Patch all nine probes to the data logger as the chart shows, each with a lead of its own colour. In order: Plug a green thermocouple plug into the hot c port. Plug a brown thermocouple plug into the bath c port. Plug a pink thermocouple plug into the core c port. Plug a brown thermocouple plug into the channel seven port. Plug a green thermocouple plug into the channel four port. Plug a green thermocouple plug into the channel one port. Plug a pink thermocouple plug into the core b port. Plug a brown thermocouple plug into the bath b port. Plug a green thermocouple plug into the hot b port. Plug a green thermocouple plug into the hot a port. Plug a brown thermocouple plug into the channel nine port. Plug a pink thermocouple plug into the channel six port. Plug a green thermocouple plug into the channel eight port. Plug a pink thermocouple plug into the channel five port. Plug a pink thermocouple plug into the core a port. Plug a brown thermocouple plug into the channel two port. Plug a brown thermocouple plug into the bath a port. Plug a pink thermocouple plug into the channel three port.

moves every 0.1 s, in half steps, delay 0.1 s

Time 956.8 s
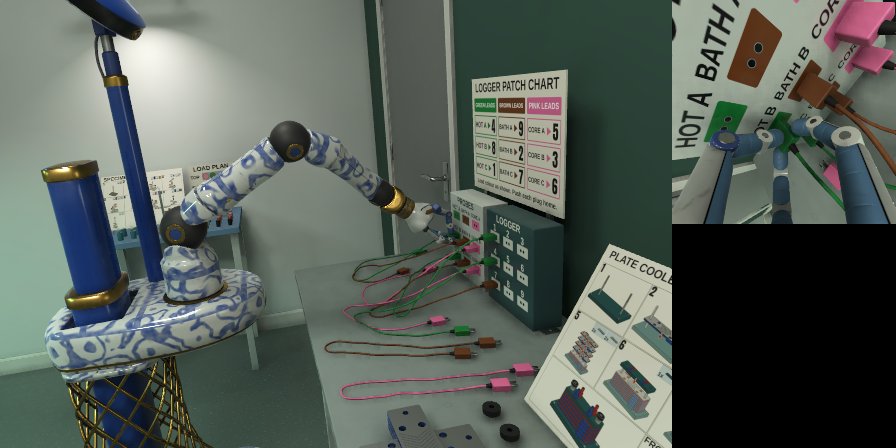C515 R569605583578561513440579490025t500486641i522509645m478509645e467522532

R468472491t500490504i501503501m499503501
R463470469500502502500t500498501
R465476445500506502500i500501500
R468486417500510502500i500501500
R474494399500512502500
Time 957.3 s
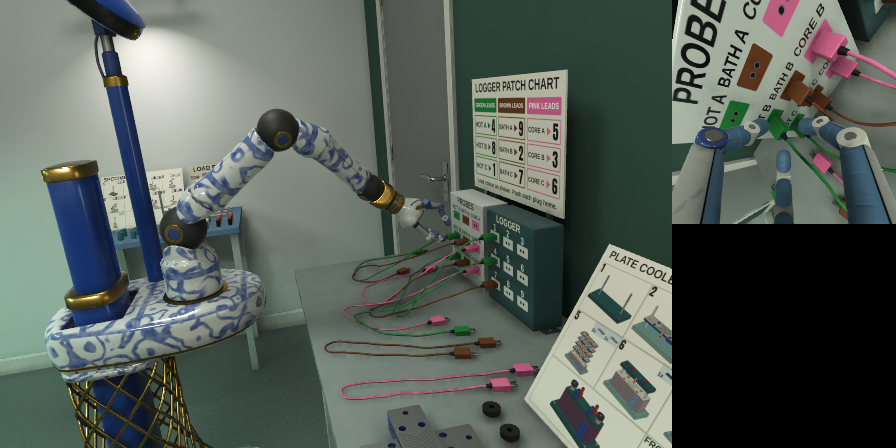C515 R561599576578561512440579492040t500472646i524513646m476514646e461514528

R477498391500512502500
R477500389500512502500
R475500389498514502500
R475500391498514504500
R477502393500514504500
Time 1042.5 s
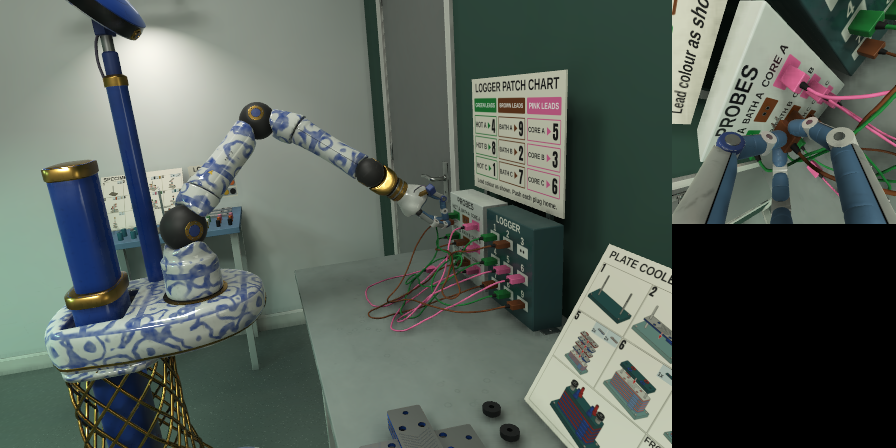C515 R564589566577562513439578490011t500495640i518504645m483504645e445511573

Rm533493478
hold
R500498500t500502499i468494479
hold
Ri468494480m532493479
hold
R506498500500502498500m533493478
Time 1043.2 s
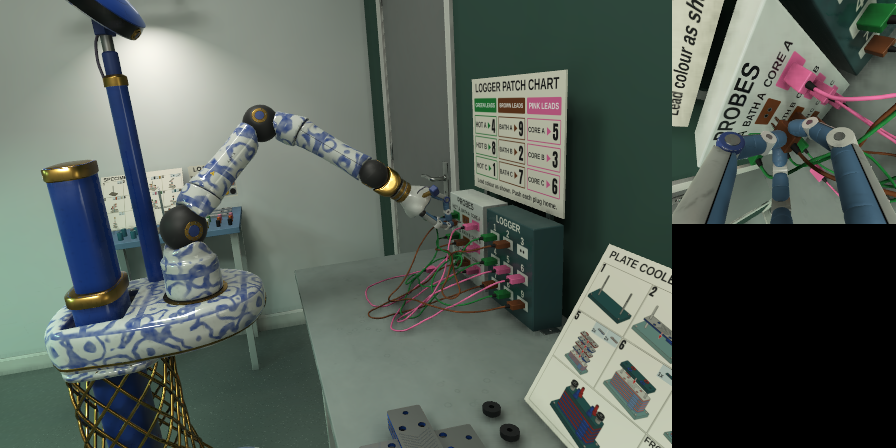C515 R565590567578562513439579490011t500495640i518504645m483504645e446512573

R514496502500502496500
R518496504502502496500
R516496504502502498500
R514498502500502498500t500501500
R514500502
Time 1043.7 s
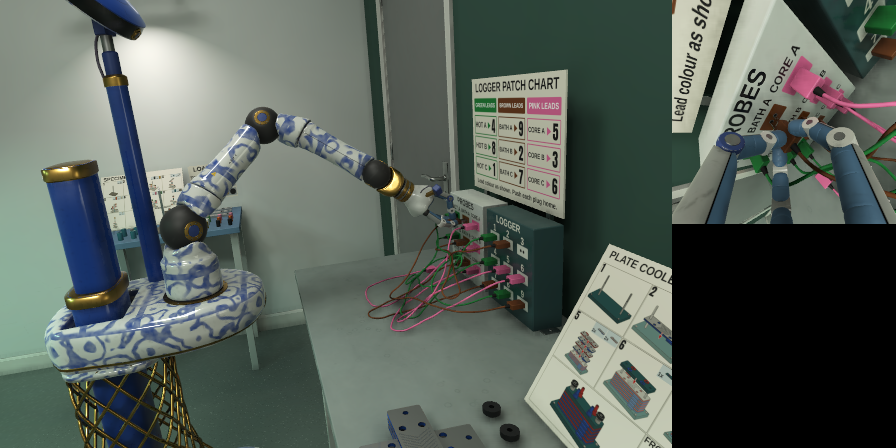C515 R568589567579560512440580492011t500495640i518504645m483504645e447514573

R514500502i468495480
R516500504m532494479
R520500504
R520500504
R522502503e514516502
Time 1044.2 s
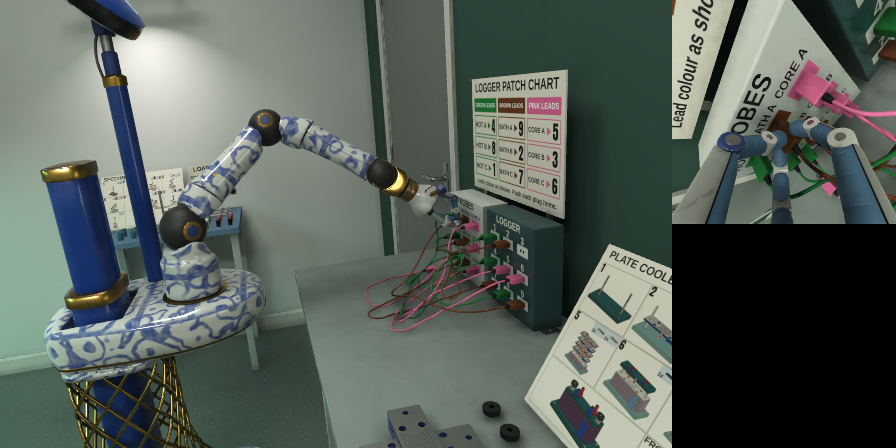C515 R571589568579560511441580492011t500496640i518505645m483505645e450515573

R524502505t500499501i468493481e512516504
R518502504t500506495i472488482m528488482
Ri472488483
Rm527488483
Rt500505497
Rt500504498i478491488m521491488
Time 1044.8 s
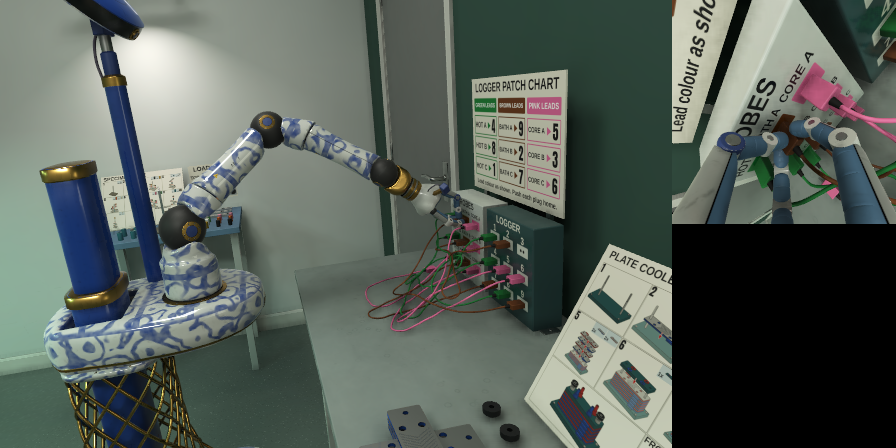C515 R573589568579560511441580492010t500497638i518506644m483506644e451517573

R512502504t500501499i492497497m508497497
R508502502t500499500i500500501m500500501
R504504502t500498500i501500500m499500500
R498504500t500497501i501501500m499501500
R492502498t500496501i501502499m499502499
R490502498t500489503i504505500m496505500
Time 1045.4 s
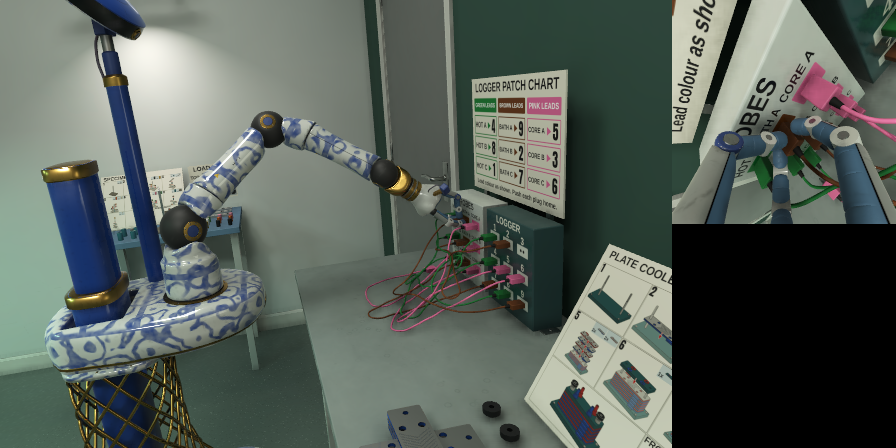C515 R573589568580560511441580492016t500494639i521506645m481506645e450516573

R490500498t500481506i506508501m493508501
R488496498t500482507i505507502m494507502
R478486497i502504502m498504502
R466474497t500495502i499501501
R448470511500498502500t500498501
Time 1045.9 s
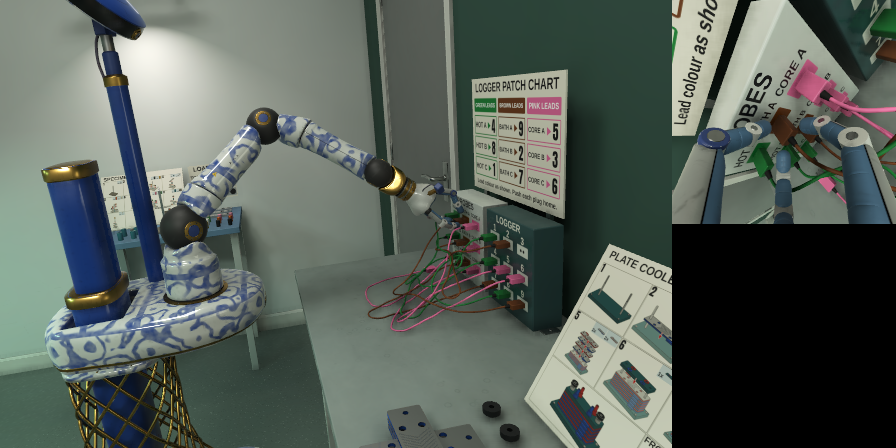C515 R569587568580559512441580492040t500474646i526514647m475514647e448514573

R435476532500496504500
R425488554500492504500t500499501
R420498570498490504500t500499500
R416504576498490504500e434474516
R416504576498490506500e436476514
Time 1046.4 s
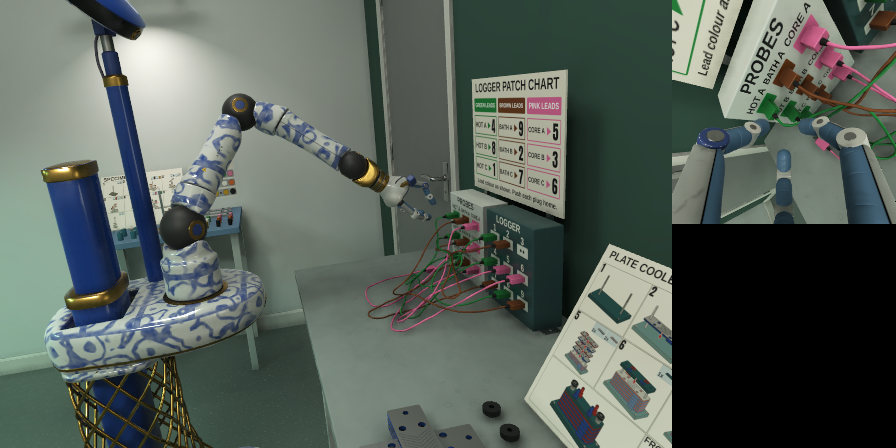C515 R548583582577561516440579487039t500472647i524513647m476514647e430503575

R418504576498490506500e440478507
R422502574500492504500
R437504558500494504500
R459504539498494504500
R478502521
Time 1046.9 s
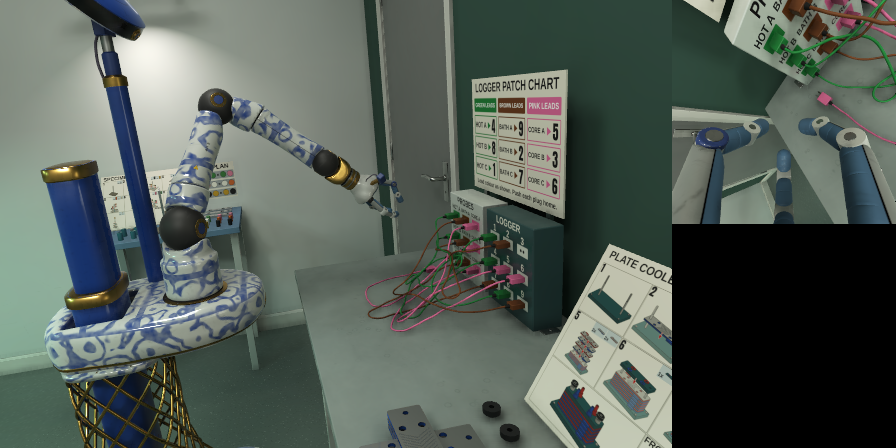C515 R530584598574564521438577482039t500472647i524513647m476514647e417498576

hold
hold
hold
R522500491
R548500483
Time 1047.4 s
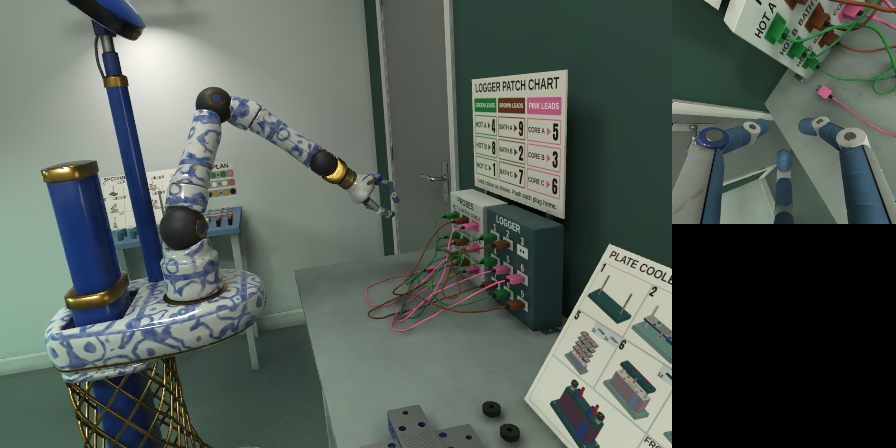C515 R531584599573564521438576482039t500472647i524513647m476514647e418498575

R575502472
R591504466502502500500
R587518466
R569538474
R540556487500500500500
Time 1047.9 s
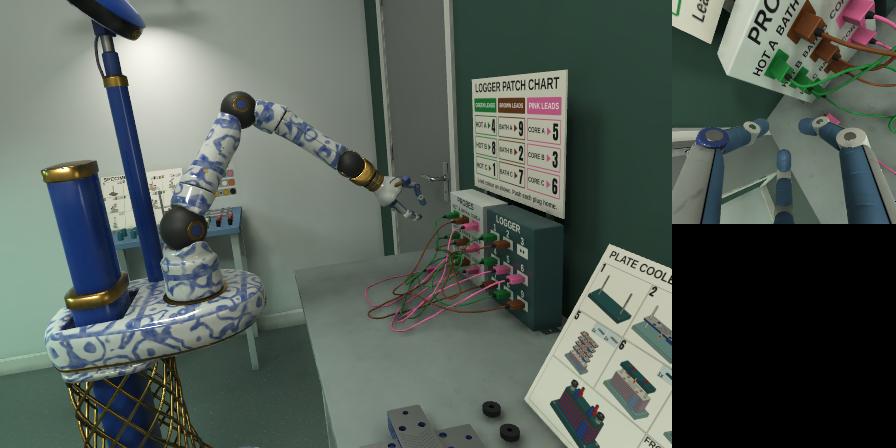C515 R551589591573565521438576483039t500472647i524513647m476514647e436505572

R516566496
R502572500
R500574500
R500572500
R500572500500502498500
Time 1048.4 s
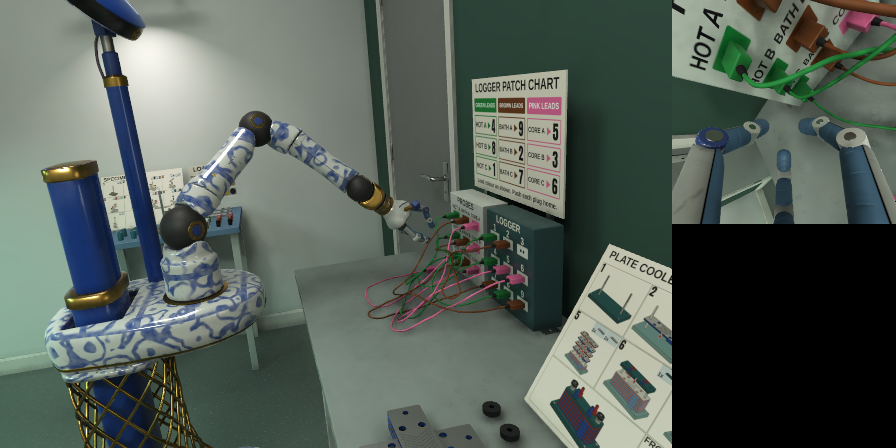C515 R553606590573565521437576483039t500472647i524513647m476514647e441516583

R500574500
R500572500
R500564500
R500552500e507550526
R500540500e504540520
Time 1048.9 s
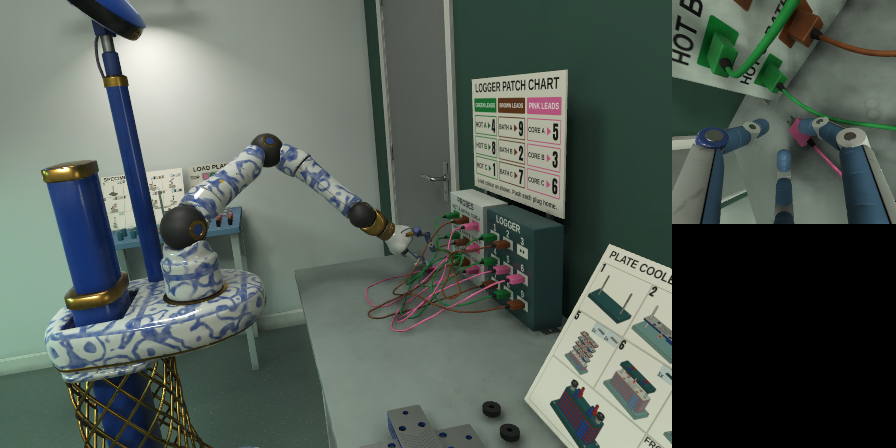C515 R553625591574564520438577483039t500472647i524513647m476514647e445535594

R500530500e504530512
R500518500e502516506
Re500506502
Ri500502500m499502500
hold
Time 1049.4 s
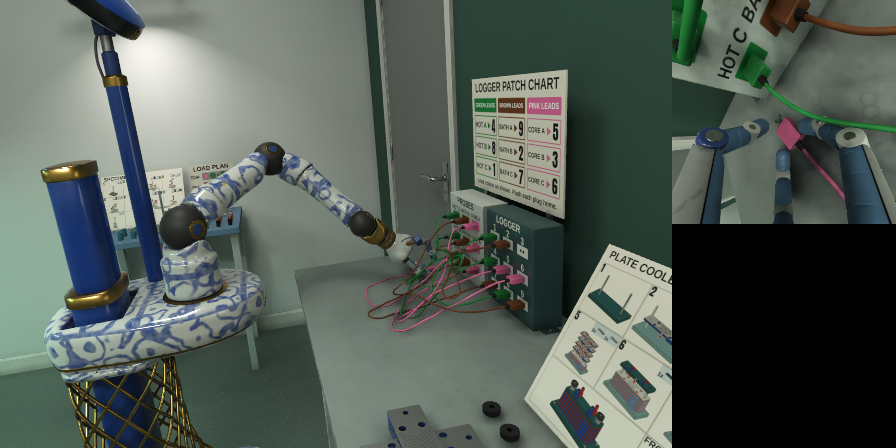C515 R553629590574564520438577484038t500472647i524512646m476512646e445538596

Rt500503500i497501500m503501500
Rt500508500i493497500m508497500
R500504500t500512500i490496500m510496500
R502504500t500512500i490495500m510495500
R500504500t500501499i498500499m502500499
Rt500504496i489496494m512495494
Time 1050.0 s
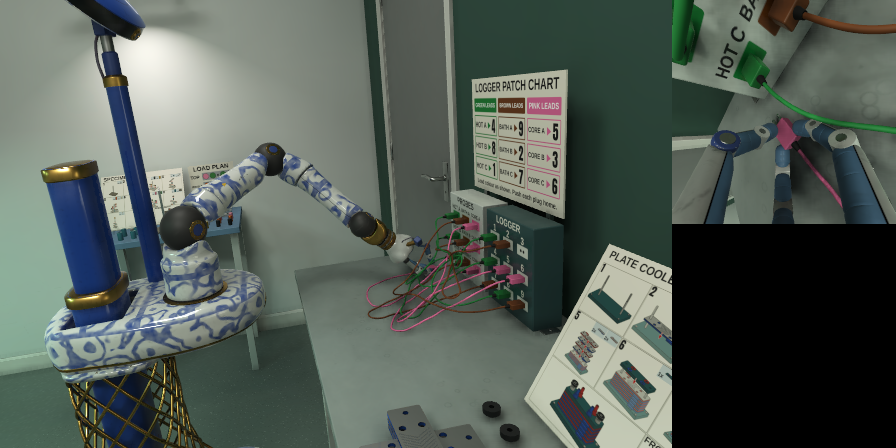C515 R553630590574564520438577484021t500485646i519508647m482508647e446539596

Rt500511492i478491486m522490486
Rt500518488i471487480m528487480
R500494500t500514492i472488482
R500480500t500507496i473491483m527492483
R498460500t500505498
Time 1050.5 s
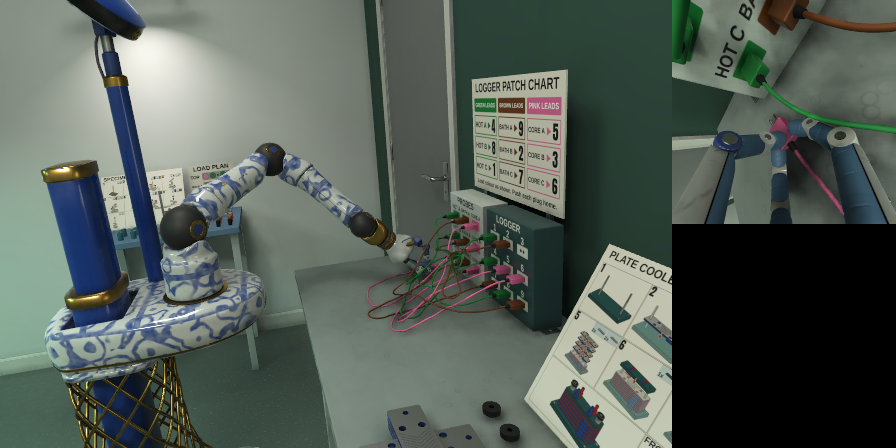C515 R553629590574564520438577483011t500494639i518503644m483503644e445538595

R498436500500502500500i472492483m527492483
R498420498
R500404498500502500500
R500394500500502500500
R500390500500502500500e478414435
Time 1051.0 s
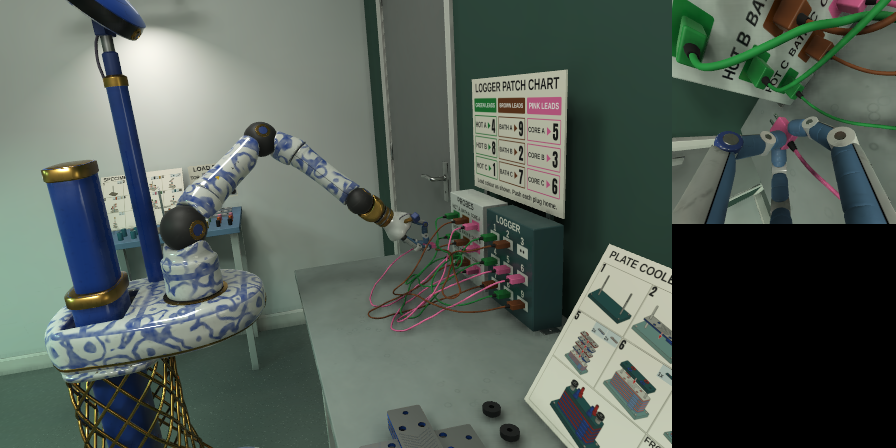C515 R553607590574564519438577484011t500494639i518503644m483503644e441519586

R500394496500502500500i472493483m528492483
R504406486500504500500
R509412474t500504498e492442418
R515436446500502498500i471493483e497464440
R518472416e509482452
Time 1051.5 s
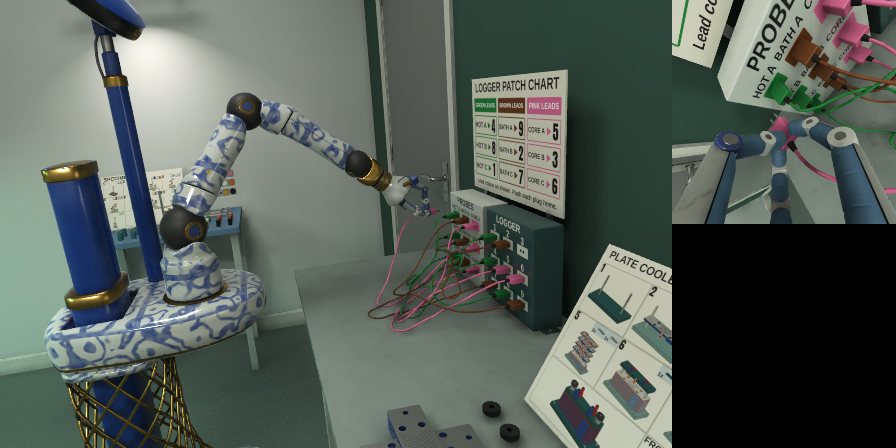C515 R555583584576563517438577486011t500494639i518503644m483503644e438502566

R523494395500502500500m528493483e519492456
R523500391e521498461
R523498393502502500500m528493482e523502465
R523498391e525504459
R523500391500502498500
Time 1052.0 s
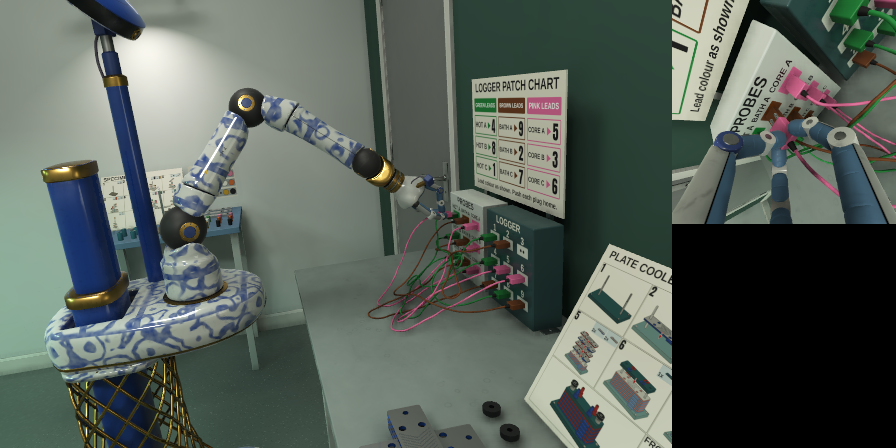C515 R561582556576563516438578487011t500494639i518504644m483503644e443501555

R523500391500504498500i471494482
R523498393m529493482
R523498393500502500500
R523498391500502498500
R523500393500504498500
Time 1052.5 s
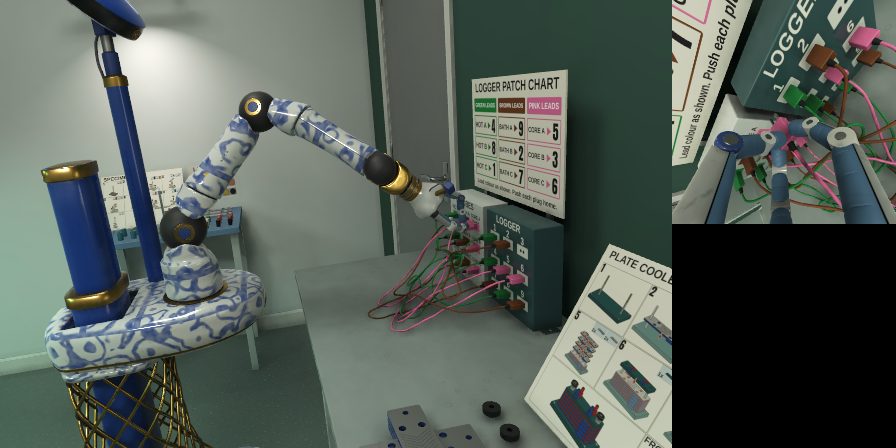C515 R567582527577562514439578489011t500494639i518504644m483503644e451505545

R525504393t500503498i470494482
R523510393m529494482
R524520397e541542457
R522530405t500503499
R524530435
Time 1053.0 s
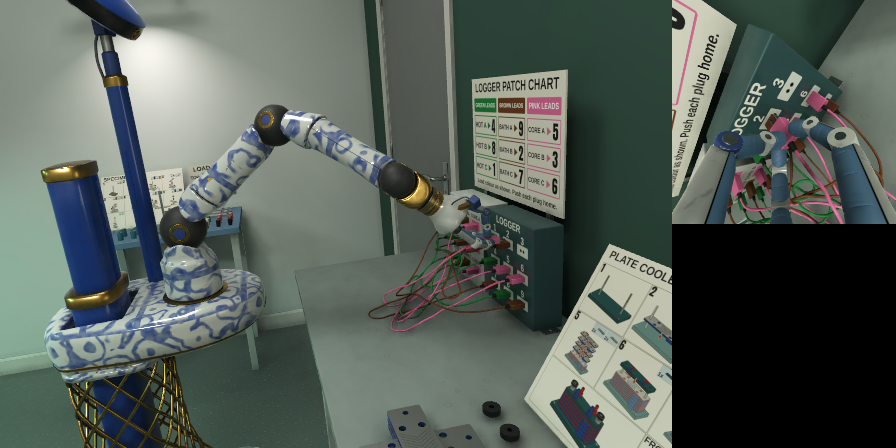C515 R573586500577562514439578490011t500494639i517504644m483503644e462515532

R527522467
R522512491m530494482
R512506498
Rm530494481
Rt500502499
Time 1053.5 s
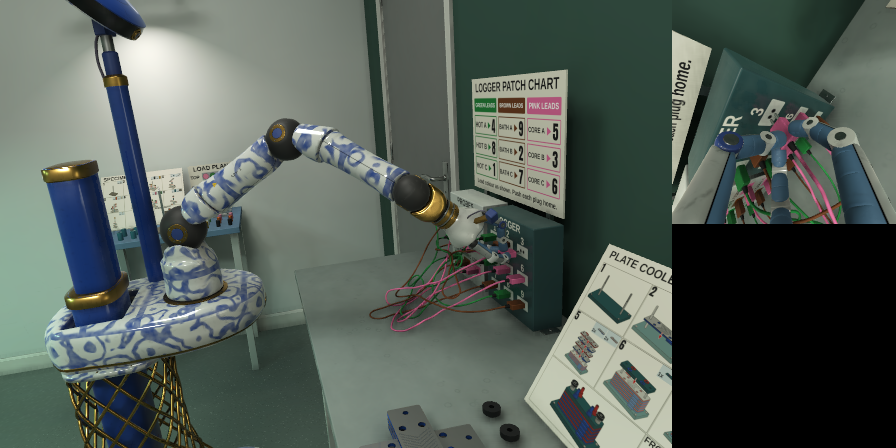C515 R578589495577562513439579490011t500495639i517504644m483503644e466521529

Ri470494481
hold
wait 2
R500498498498496498500
R500498496496494496500m531494481
R500498496496494498500
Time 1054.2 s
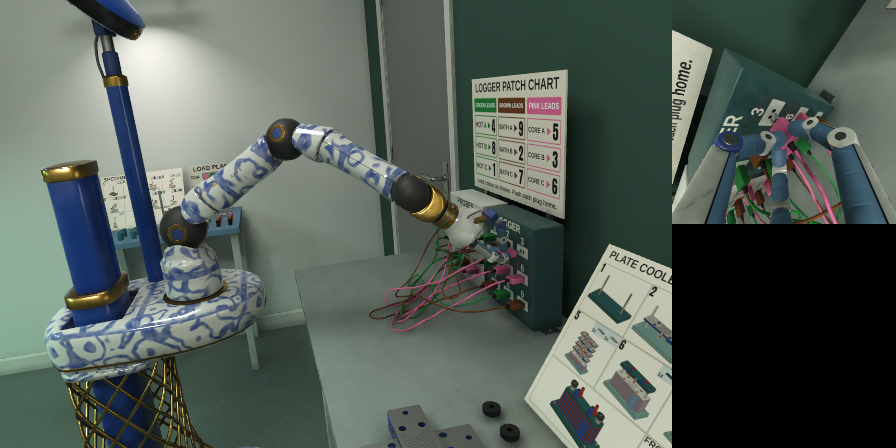C515 R578589495578561514440579488011t500495639i517504644m483503644e466521528

R502498496498496498500t500501500i469493481
R504500498498496498500
R508500500
R512500502
R514500502m531495480
